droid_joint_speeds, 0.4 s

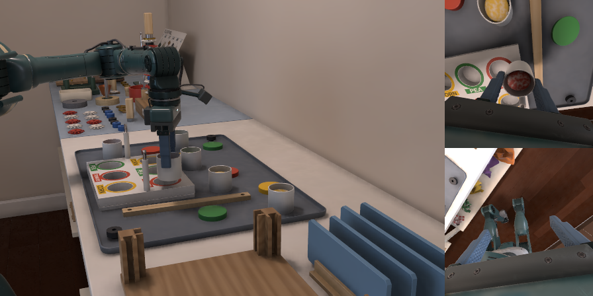R joints 121 50 -74 125 132 -108 85, 269 -174 296, -1 0 -100, 0 -100 0, 110. L joints 91 60 -85 106 92 -95 58, 446 284 102, 0 0 -100, 20 -98 0, 53. Torso joints 255. Base. Camera 860 -734 448, -26 92 -29, 96 27 -2

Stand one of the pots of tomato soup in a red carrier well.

[-0.01, 0.01, 0.00, 0.02, -0.01, 0.01, 0.00, 0.00, 0.00, 0.32, -0.05, 0.15, 0.00, 0.05, -0.02, 0.55, 0.006, 0.000, 0.000, 0.000]
